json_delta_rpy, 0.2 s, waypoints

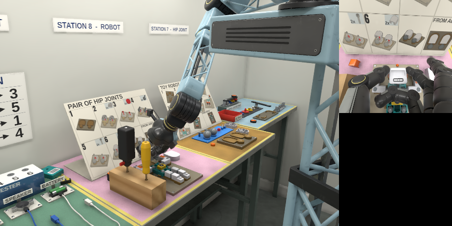R 549 244 77, 61 24 -75, 38 -93 1, 40, tips 0 -26 175, 30 90 178, 0 37 180, -30 -25 119. Camera -384 599 510, 87 -42 -27, -43 -90 1

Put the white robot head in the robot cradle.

{"arm": {"position": {"x": 4.4, "y": 2.3, "z": -10.8}, "rotation": {"roll": -0.6, "pitch": -0.2, "yaw": -0.9}, "grip": 0.17, "thumb": {"thumb_x": 0.0, "thumb_y": 12.4, "thumb_z": -4.0}, "index": {"index_x": 0.0, "index_y": -0.2, "index_z": 0.1}, "middle": {"middle_x": 0.0, "middle_y": -18.2, "middle_z": -3.9}, "ring": {"ring_x": 0.0, "ring_y": 0.0, "ring_z": -0.2}}}
